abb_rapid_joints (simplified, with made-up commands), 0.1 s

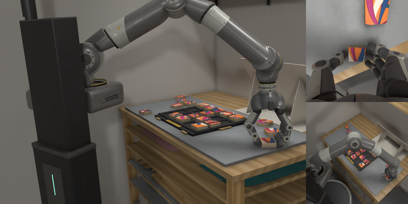R joints 48 56 -25 79 13 58 -38, 353 -592 39, 2 -3 -100, 51 -86 3, 55, tips 0 -40 176, 30 38 178, 0 38 178, -30 38 178. Torso joints 827. Base. Camera -777 -997 482, 75 62 -24, 62 -78 -6
MoveAbsJ [47.8,56.4,-25.4,78.8,13.1,57.6,-37.7], v10, fine, tool0;
g_MoveTo 55.1;
Set_thumb [0.0,-40.1,175.9];
Set_index [30.3,38.4,178.3];
Set_middle [0.0,38.3,178.2];
Set_ring [-30.3,38.4,178.0];
Set_torso [826.9];
Set_base [0.0,0.0,0.0];

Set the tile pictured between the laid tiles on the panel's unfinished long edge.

g_MoveTo 45.3;
Set_thumb [0.0,-35.6,175.9];
Set_index [30.3,33.4,178.2];
Set_middle [0.0,33.8,178.2];
Set_ring [-30.3,33.9,178.0];
Set_base [0.1,0.0,0.0];
